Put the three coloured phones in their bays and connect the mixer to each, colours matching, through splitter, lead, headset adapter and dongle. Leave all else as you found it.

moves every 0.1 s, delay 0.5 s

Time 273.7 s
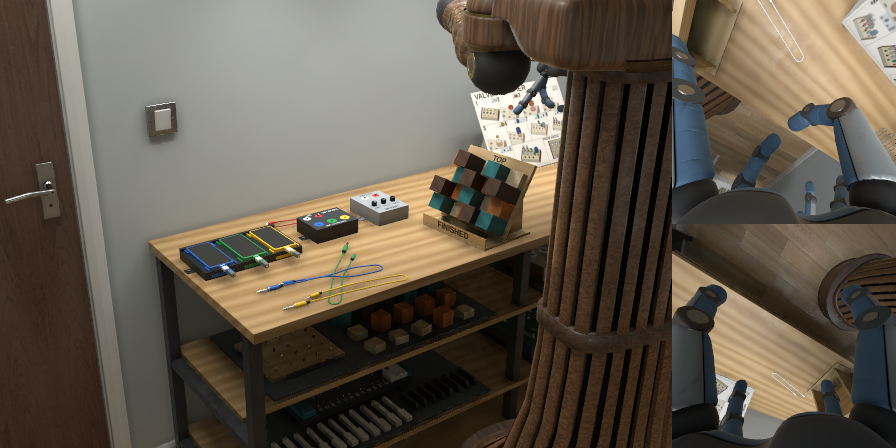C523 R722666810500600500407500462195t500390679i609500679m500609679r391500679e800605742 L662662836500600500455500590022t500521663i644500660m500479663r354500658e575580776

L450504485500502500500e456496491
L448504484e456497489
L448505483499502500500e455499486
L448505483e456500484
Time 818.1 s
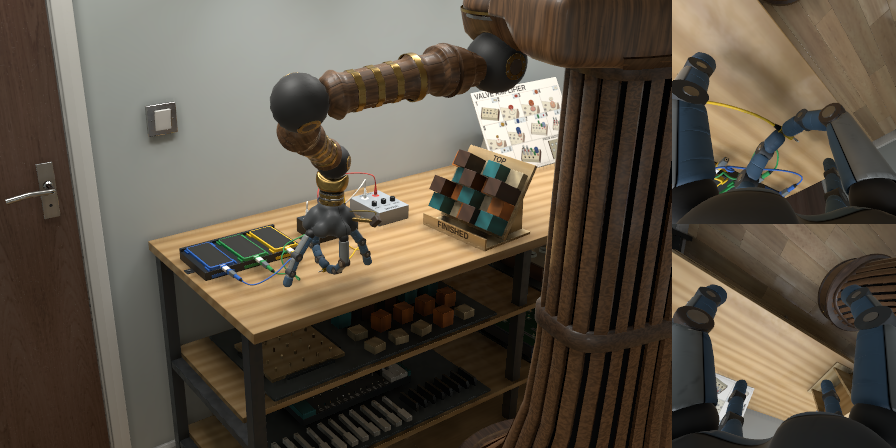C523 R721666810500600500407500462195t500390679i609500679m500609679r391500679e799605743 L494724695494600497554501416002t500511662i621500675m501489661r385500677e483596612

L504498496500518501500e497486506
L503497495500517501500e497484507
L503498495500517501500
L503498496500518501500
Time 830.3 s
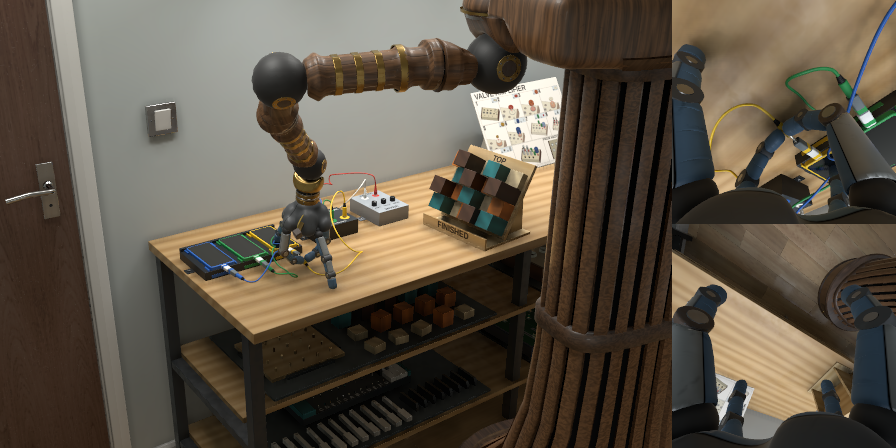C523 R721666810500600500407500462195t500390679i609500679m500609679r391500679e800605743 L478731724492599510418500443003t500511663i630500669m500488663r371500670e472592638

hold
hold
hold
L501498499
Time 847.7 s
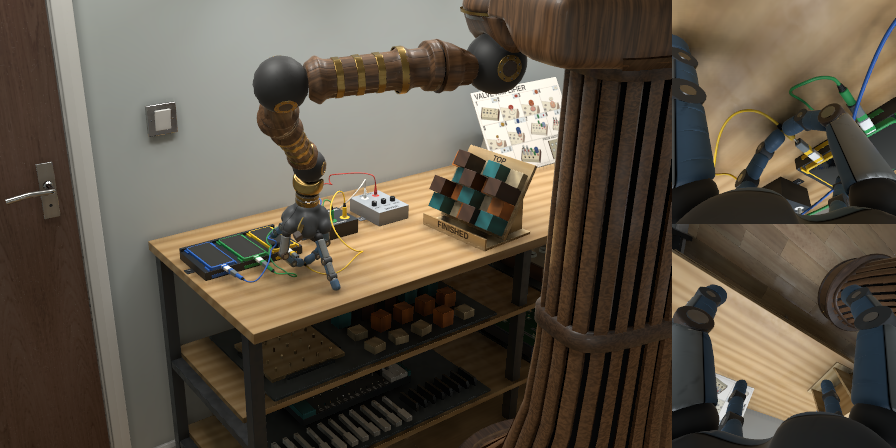C523 R721666810500600500407500462195t500390679i609500679m500609679r391500679e800605742 L477732722493599510419500441003t500511663i642500661m500488663r355500658e473594636

L501502500500498500500m500511492r503500502
L501502500500497500500t500492494m500512491r503500502
L501502499
Lt500491493i501499499m500513490
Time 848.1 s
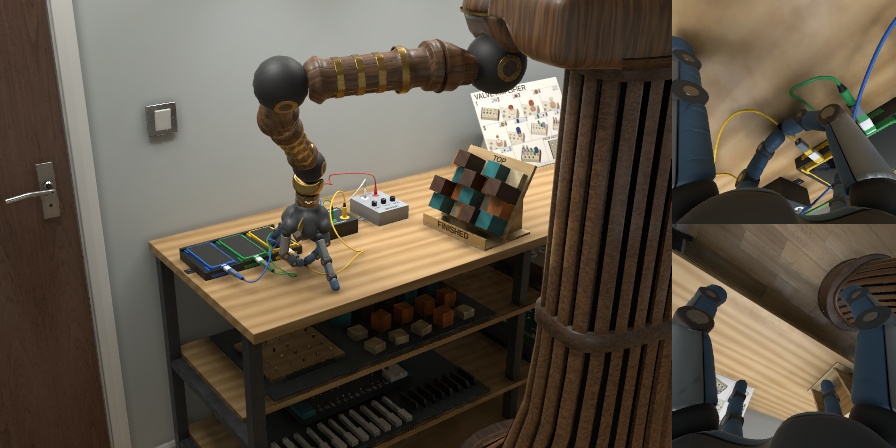C523 R721666810500600500407500462195t500390679i609500679m500609679r391500679e800605742 L477732722493599510419500441002t500510664i639500663m500488664r358500661e473594636

L500502499m500514489r503501502
hold
Lt500490492m500516488r504501503
hold
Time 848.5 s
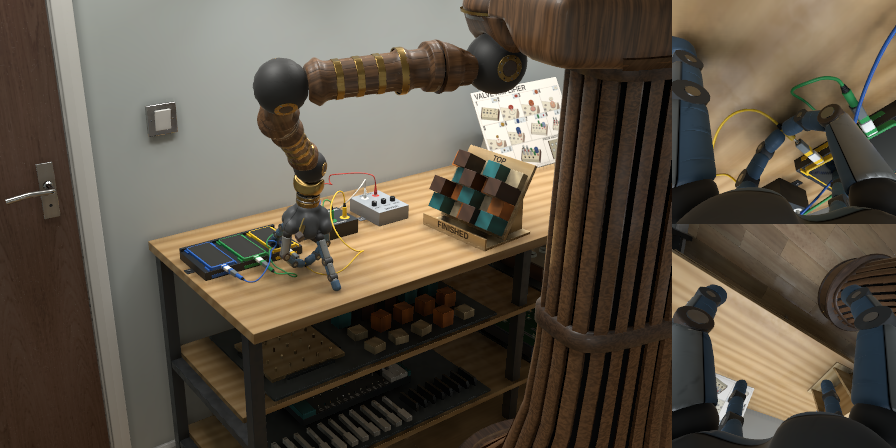C523 R721666810500600500407500462195t500390679i609500679m500609679r391500679e800605742 L478733722492599510421500439002t500510664i639501664m500488664r362499664e473595636

Lt500489491i500499500m500517486r505501504
L500501499
L500499499t500488490m500519485r506501504
L500498500
L500497500t500487489i499500500m500520483
L499498501500498500500m500521483r505500503
L499499502500497500500
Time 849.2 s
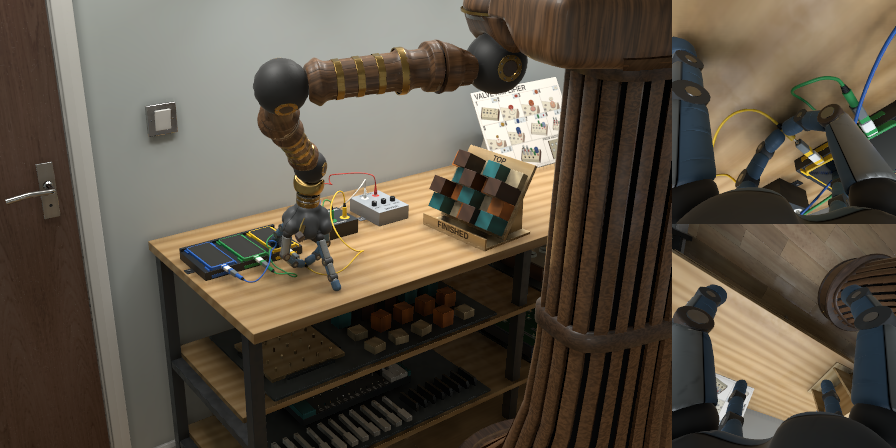C523 R721666810500600500407500462195t500390679i609500679m500609679r391500679e800605743 L478733722492599510421500439002t500510664i638501664m500488664r363499664e473595637

L498499503500497500500t500486488i503500498m500522481r504500503
L498499503500497500500t500485487m500523480
L497500503
L497500503t500484486i501500499m498524479r503501502
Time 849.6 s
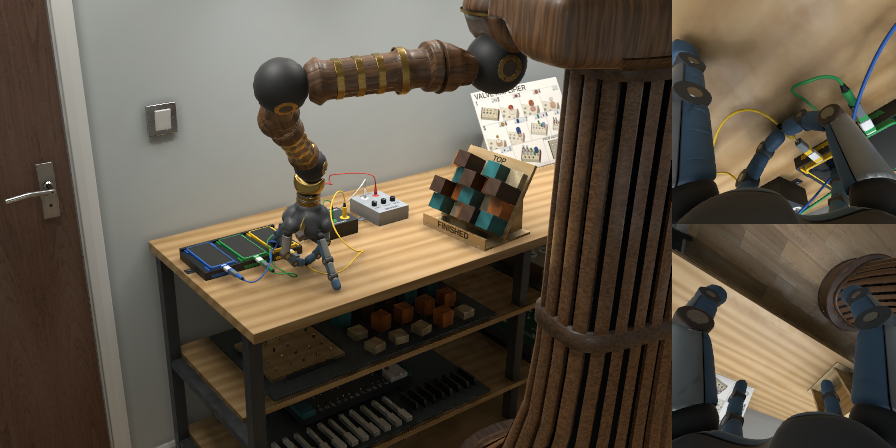C523 R721666810500600500407500462195t500390679i609500679m500609679r391500679e800605743 L478732722492599510421500439002t500510664i635500667m500489664r367500667e473595636

L496500503500501500500
L495500503500503500500t500483485m498525478r504501502
L495500503500503500500i498500502m498525477
Lt500482484i496500503m498526476
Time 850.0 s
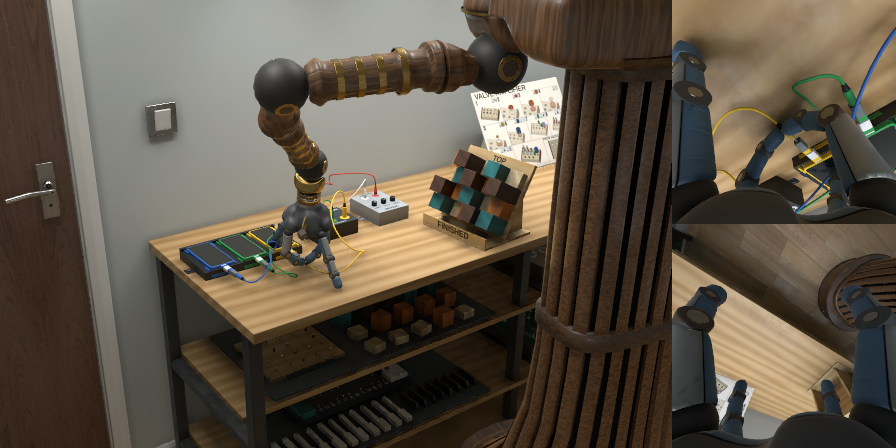C523 R721666810500600500407500462195t500390679i609500679m500609679r391500679e800605743 L478732723492599510423500436001t500510664i636500666m502489664r369499669e473595636

L498500502499501499500m497526475r503500502
L498500502t500481483i498500501m497527474r504500502
hold
Lt500481482i498500501m497528473r505499503
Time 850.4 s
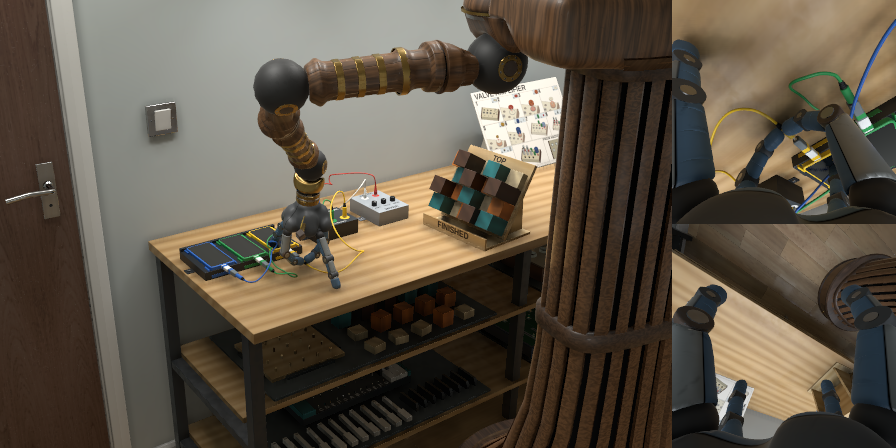C523 R721666810500600500407500462195t500390679i609500679m500609679r391500679e799605743 L477732723491599511422500438001t500510664i636500666m503489664r370500670e473595636

Lt500480482i495500503m497529472
Lt500480481i494500504m497529471
Li493500504m497530470r506499504
L498501503500499500500t500479480
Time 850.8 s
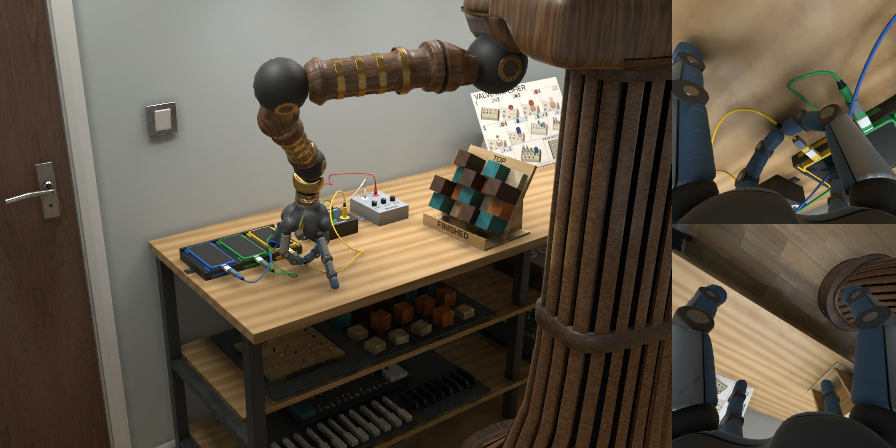C523 R721666810500600500407500462195t500390679i609500679m500609679r391500679e799605743 L477731723492599510421500438001t500510664i634500668m503489664r371501670e473595637

L498501504500498500500i494500504m497531469r507499504
L497501505t500478479i492499504m497532468
L495501505500502500500
L494501505500503500500t500477478m497533466r508500504
Li493500504m497533465
L495502506500500500500
L495502507500498500500t500476476m497534463r507499504
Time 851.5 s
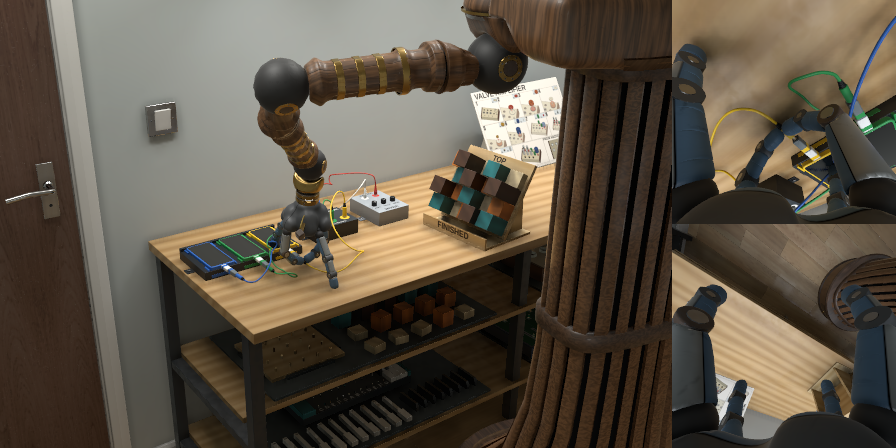C523 R721666810500600500407500462195t500390679i609500679m500609679r391500679e799605743 L477731723492599510422500437001t500510664i630501670m503489664r371500670e473595637

L495502508500498500500i493500504
L494502507500501499500i492499504m496535462
L494503507500502499500t500475475m496535461r506501504
hold
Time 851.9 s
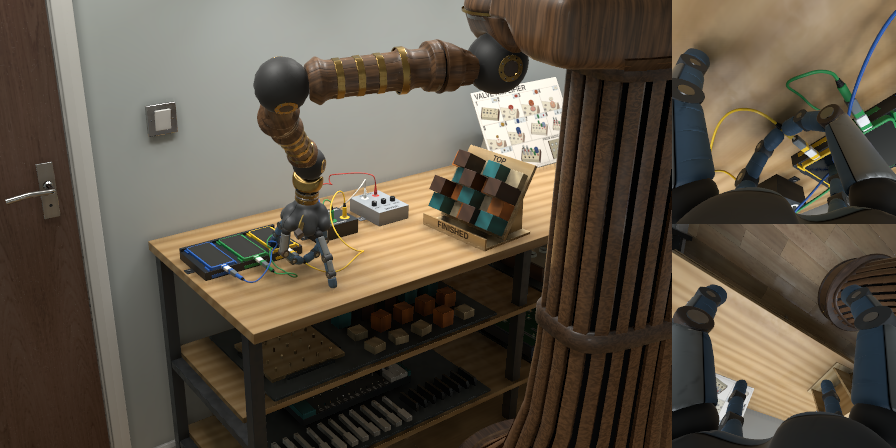C523 R721666810500600500407500462195t500390679i609500679m500609679r391500679e799605743 L477731723492599510421500439001t500510664i627499671m503489664r372501670e473595637

Lt500475474i493500504m495536459r508499504
hold
Lt500474473m495537458
Li492500504r508499504
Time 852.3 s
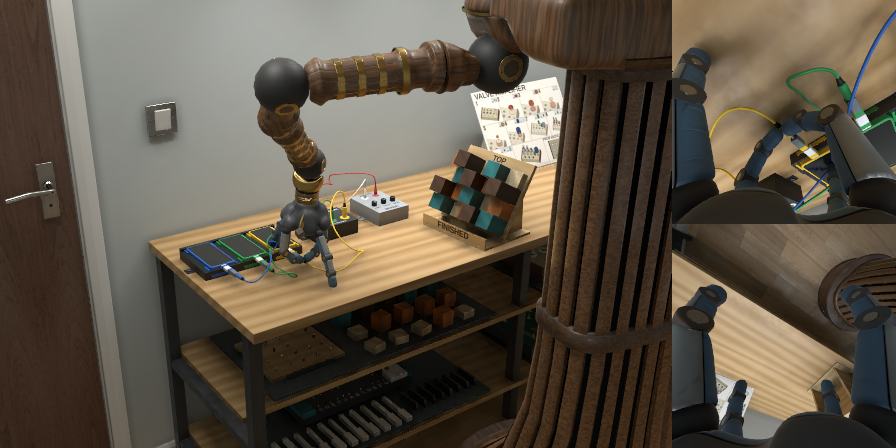C523 R721666810500600500407500462195t500390679i609500679m500609679r391500679e799605743 L477731724492599511422500438001t500510664i626500672m505489664r374500672e473595637

hold
hold
L496505506499499499500
L496506507499498499500
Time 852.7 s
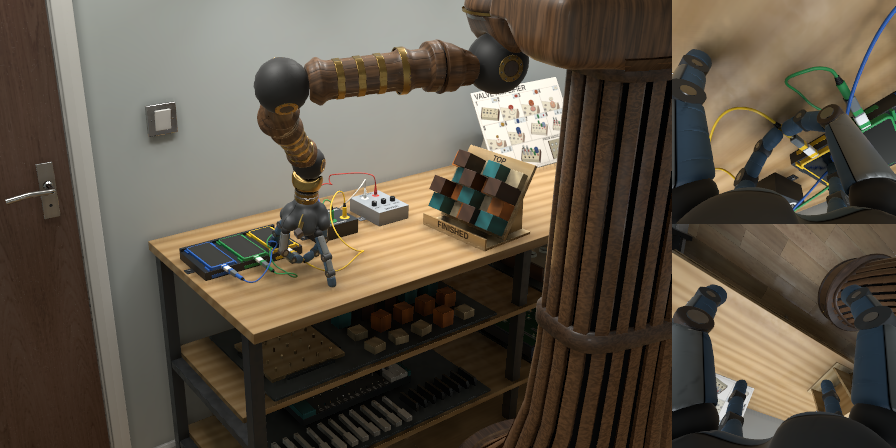C523 R722666810500600500407500462195t500390679i609500679m500609679r391500679e799605743 L476731724492599511422500438001t500509663i625500672m505489664r375501672e473595637

L495506507
L494507507e497502514
L494508507499502499500
L493508507499503499500
L493508508499500499500
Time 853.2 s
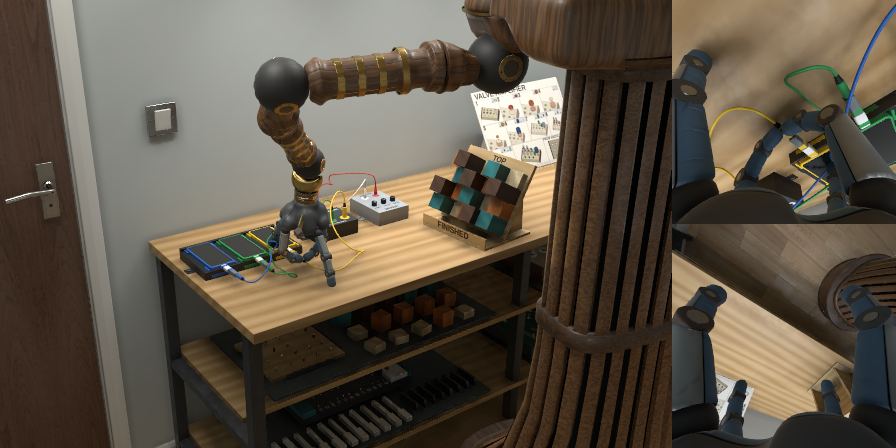C523 R722666810500600500407500462195t500390679i609500679m500609679r391500679e799605743 L476731725492599511422500437001t500509664i625501672m505489664r376500673e473595637

L494508509499497499500
L494508509
hold
hold
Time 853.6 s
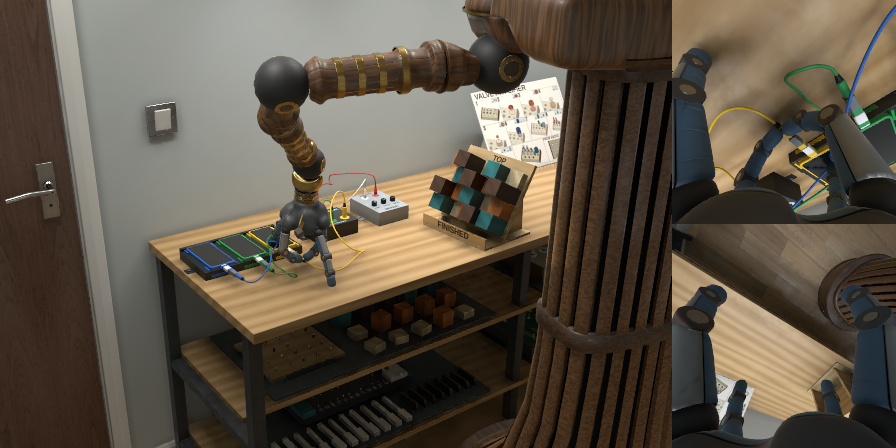C523 R722666810500600500407500462195t500390679i609500679m500609679r391500679e799605743 L476731725491599511422500437001t500509664i626500672m505489664r376500673e472595639

hold
hold
L497504504t500477477i495498503m496534463r504501502
L500500499t500490487i504498498m496519480r496501498
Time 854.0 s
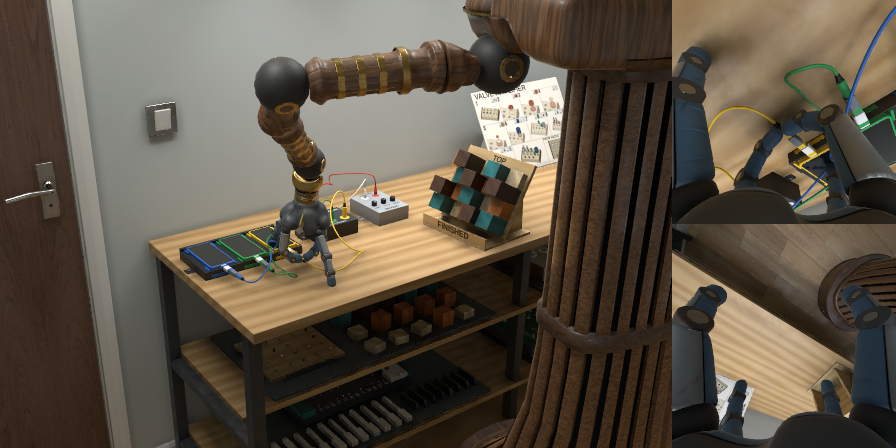C523 R722666810500600500407500462195t500390679i609500679m500609679r391500679e799605743 L476731725491599511423500436001t500509663i626502671m505489664r376499673e472595639

L501500499t500507497i512498493m496497495r487501492
Lt500513499i512499492m496489499r486500492
Lt500513501i517499487m496486501r488500492
Li511500491m497489503r483500486
Lt500502501m499496502r484500486
Lr486500487
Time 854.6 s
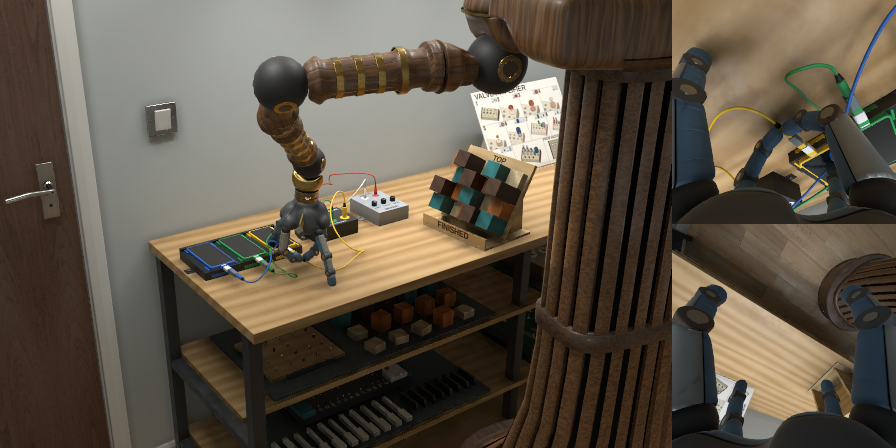C523 R721666810500600500407500463195t500390679i609500679m500609679r391500679e800605743 L476731725491599511423500436001t500510663i627501671m505489663r375500672e473595638

hold
Lt500499500
Lr499500499
Lr501500501
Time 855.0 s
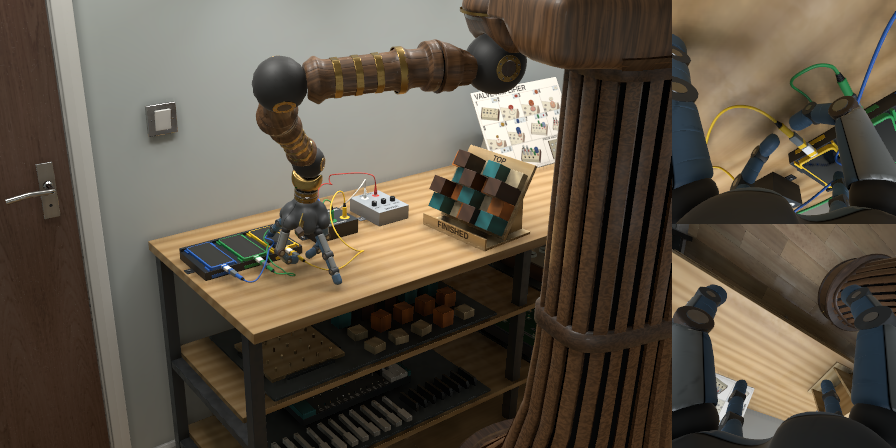C523 R721666810500600500407500462195t500390679i609500679m500609679r391500679e800605742 L476731725492599510423500436027t500524662i645500658m500477662r356500660e472594639

Lr503500503
Lr504500503
Lr503500503
Lr502500502
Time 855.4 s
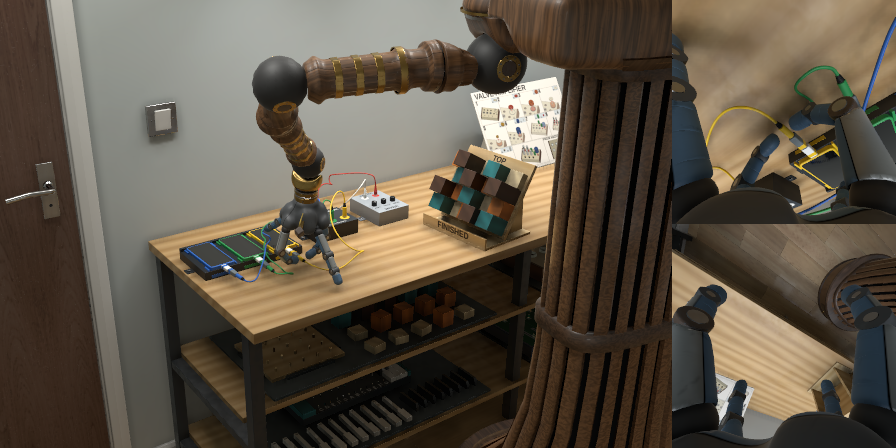C523 R721666810500600500407500462195t500390679i609500679m500609679r391500679e800605743 L476731725492599510423500436026t500522663i646500658m500477663r347500651e472594638

hold
Lr501501501
Lt500502500m500499499r501501501
L501497498t500507500m500493499
L502493497t500507500m500493500
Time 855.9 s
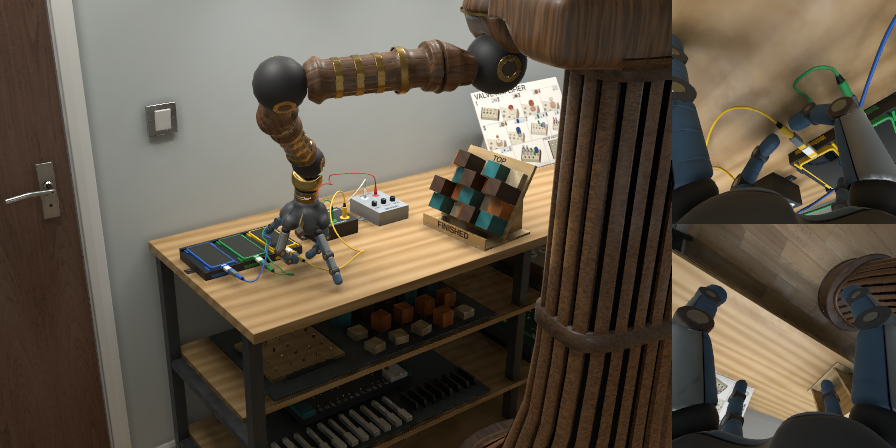C523 R721666810500600500407500462195t500390679i609500679m500609679r391500679e800605742 L476731725492599510423500436025t500522663i646500658m500477663r352500656e472594638

L502491496
L503492495r499500499
L505491492r499499499
L508490488
L510490486
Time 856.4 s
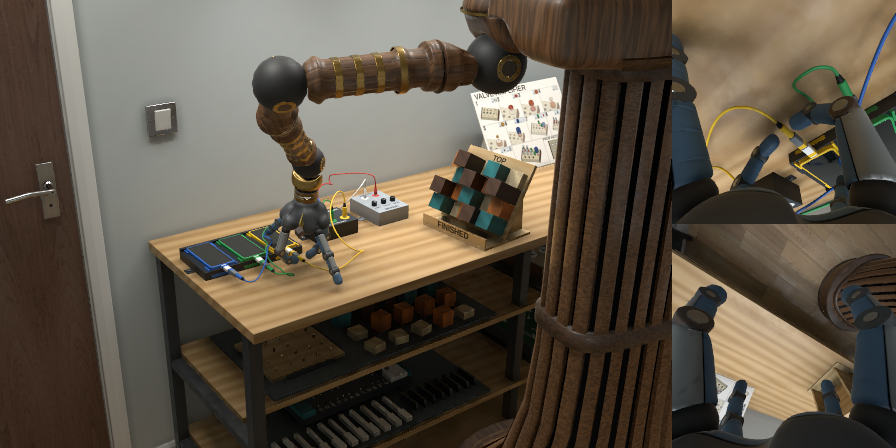C523 R721666810500600500407500462195t500390679i609500679m500609679r391500679e800605742 L476730725492599510423500436029t500525663i646500658m500476662r355501658e473594638

L510490485r499500499
L510489485
L510488485
L511485483
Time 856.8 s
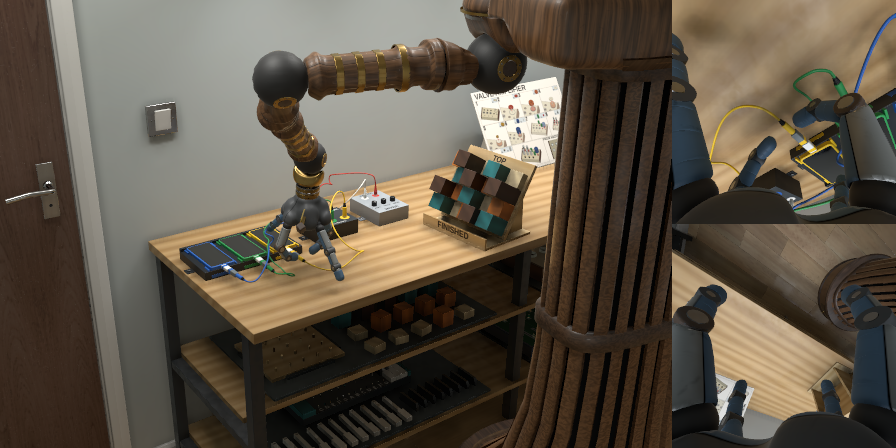C523 R721666810500600500407500462195t500390679i609500679m500609679r391500679e800605742 L478727723492599510423500436039t500529663i646500658m500471663r355500658e473591635

L513482481
L513481480e507478487
L514480480e509480486
L514480481e510481484
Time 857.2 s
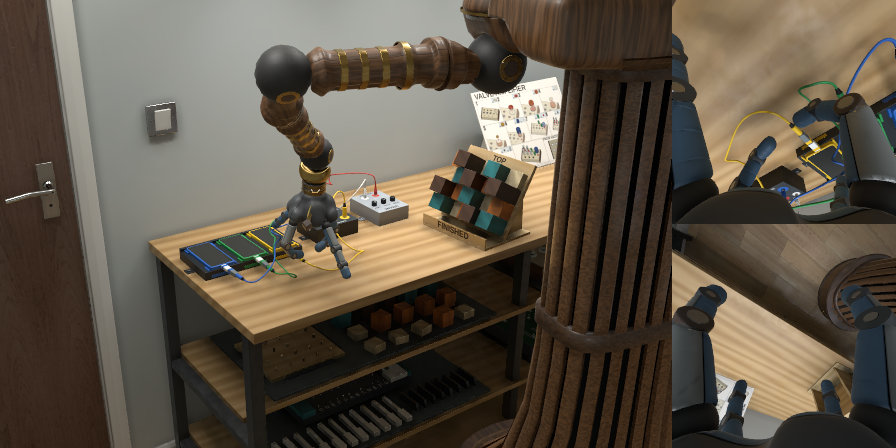C523 R721666810500600500407500462195t500390679i609500679m500609679r391500679e800605742 L482722717492599510423500436040t500530663i646500658m500471663r354500657e475587629

L513481481r500501500
L508487487
L503495494
hold
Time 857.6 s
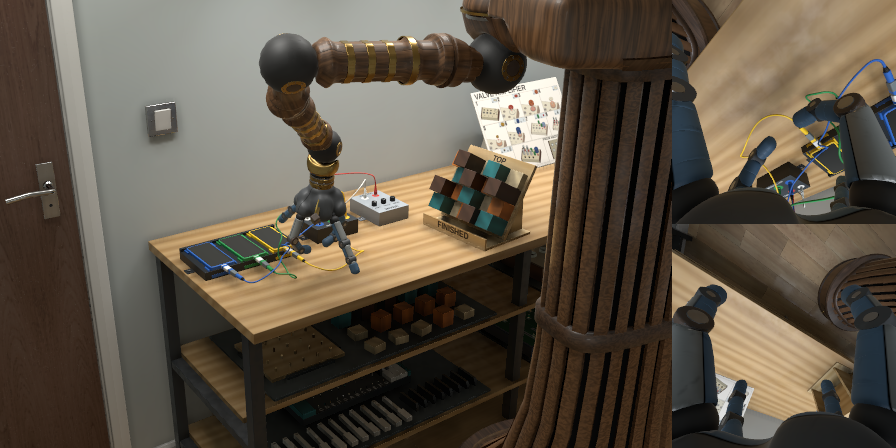C523 R721666810500600500407500462195t500390679i609500679m500609679r391500679e800605743 L487715709491599510423500436040t500530663i646500658m500471663r354500657e478579622

hold
hold
hold
L507488495497500498500t500502500m500498500
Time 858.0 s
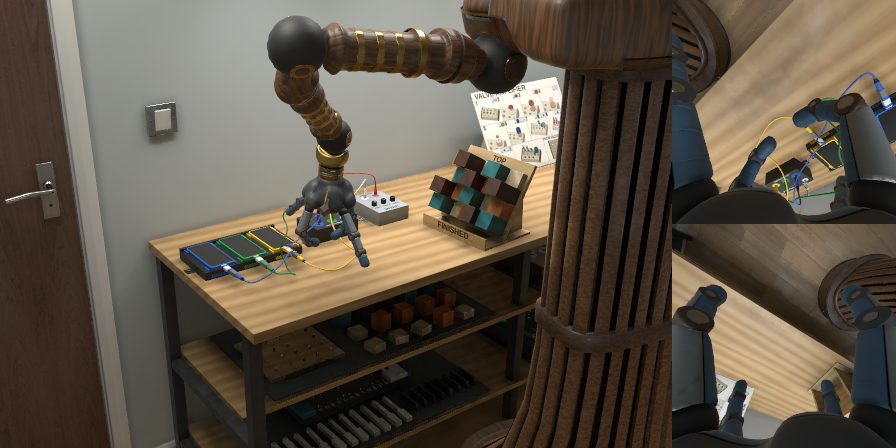C523 R721666810500600500407500462195t500390679i609500679m500609679r391500679e800605743 L492707701491599510423500436040t500530663i646500658m500471663r354500657e483572615

L514477491493500496500t500506503m500493504
L516473490492500496500t500510509m500487511
L517473491492500495500t500513514m500487514
L516473490492500495500
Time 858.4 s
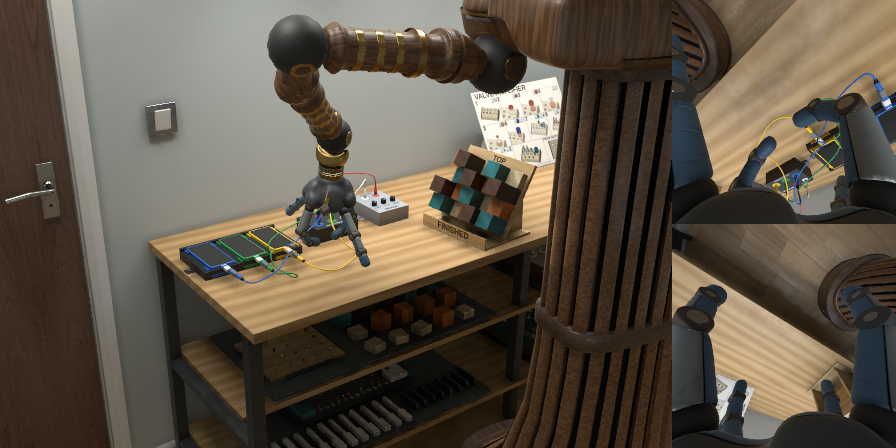C523 R721666810500600500407500462195t500390679i609500679m500609679r391500679e799605743 L492707701492599510423500436040t500530663i646500658m500471663r354501657e483571615

L516473489492500495500
L516473490492500495500e505486500
L517474490492500495500e504493496
L517475489492500495500e503493497
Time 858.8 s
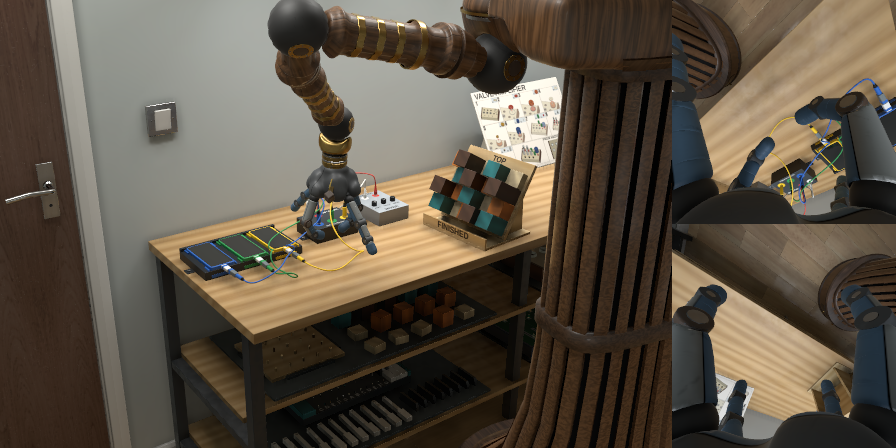C523 R721666810500600500407500462195t500390679i609500679m500609679r391500679e799605743 L497699698496600502423498436052t500535666i646500658m500464667r354501657e483562619

L514476490493500495500e503499494
L509485494e502504494
L504495498498500498500e499504498
L501500499499500499500
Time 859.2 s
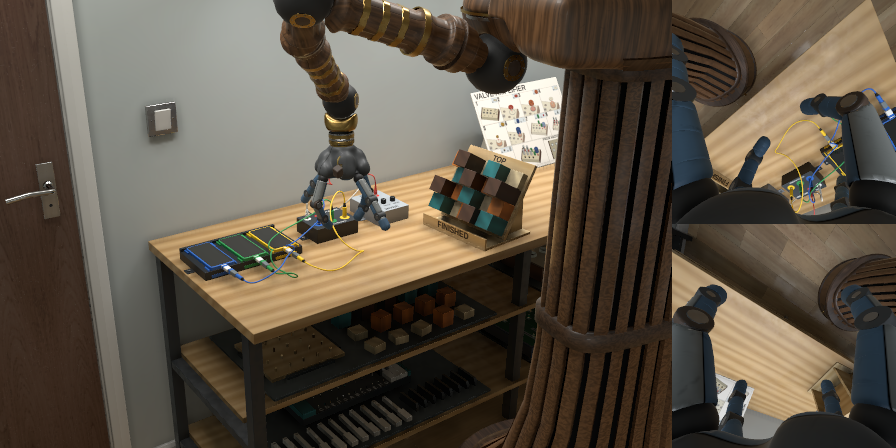C523 R721666810500600500407500462195t500390679i609500679m500609679r391500679e800605743 L504687694502599490423496436070t500545677i646500658m500455678r354501657e486551621

hold
hold
hold
hold
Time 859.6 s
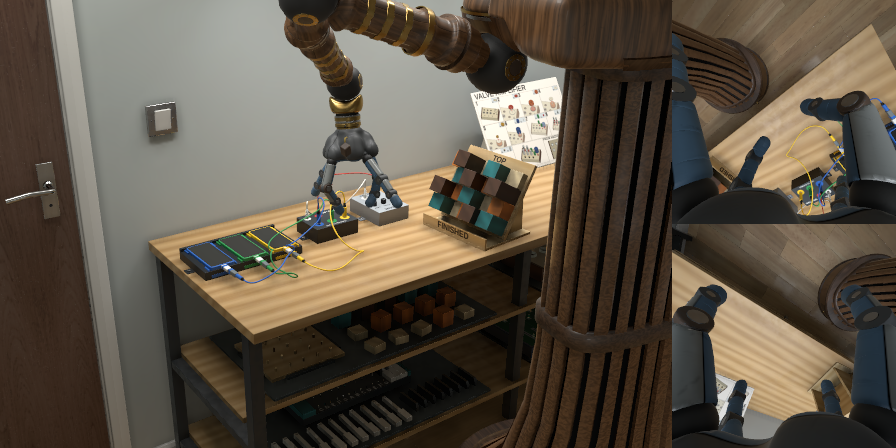C523 R721666810500600500407500462195t500390679i609500679m500609679r391500679e800605743 L510678690508598481423494436070t500545677i646500657m500455678r354501657e487549619

L500499499
hold
hold
hold
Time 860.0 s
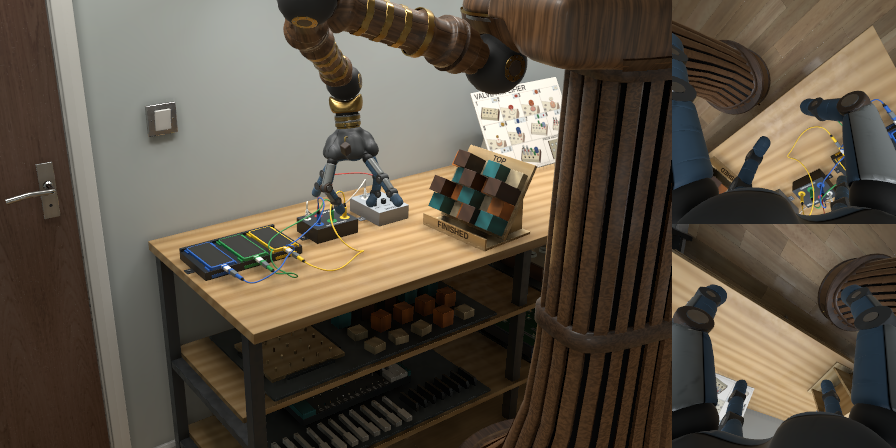C523 R721666810500600500407500462195t500390679i609500679m500609679r391500679e800605743 L510678690509598481423494436070t500545677i646500657m500455678r354501657e487550619

hold
hold
hold
hold
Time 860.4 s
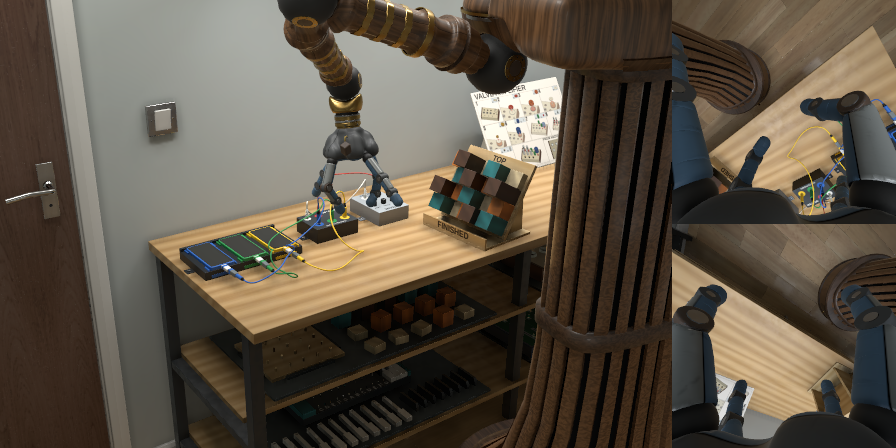C523 R721666810500600500407500462195t500390679i609500679m500609679r391500679e800605743 L510678690509598481423494436070t500545677i646500657m500455678r354501657e487550619

hold
hold
hold
hold
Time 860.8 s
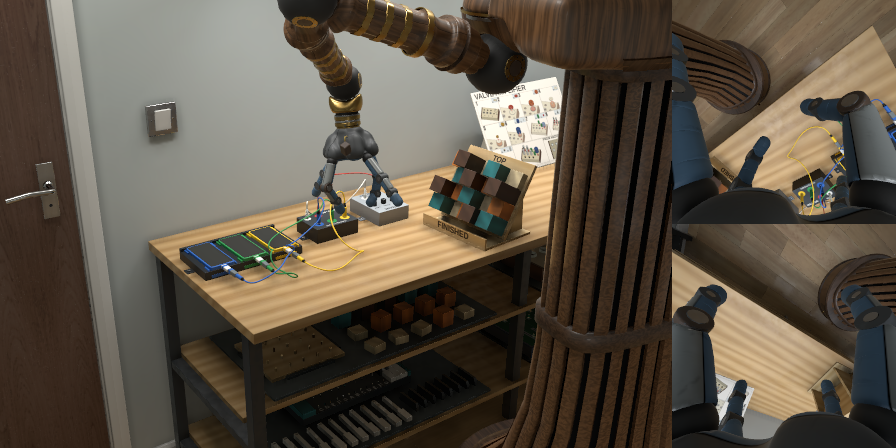C523 R721666810500600500407500462195t500390679i609500679m500609679r391500679e800605743 L510678690509598481423494436070t500545677i646500657m500455678r354501657e487550619

done
